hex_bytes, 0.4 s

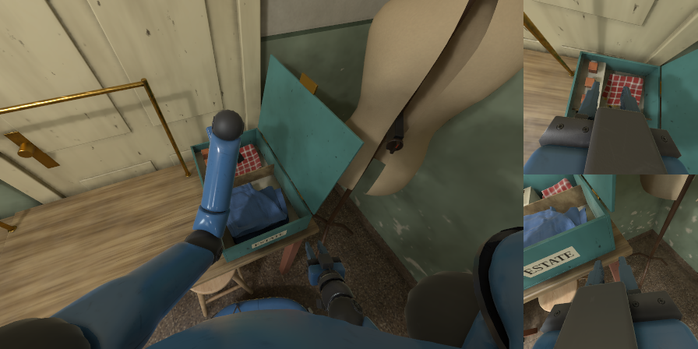R 171 674 218, -8 51 86, 99 0 10, 30. L -142 486 540, -27 72 64, 92 0 39, 40. Base. Head -6 53. Camera 751, 0 79 61, 100 0 0

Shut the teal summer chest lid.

800800800800800800AF89BEA7D4DD80494E8019A9800800800800800
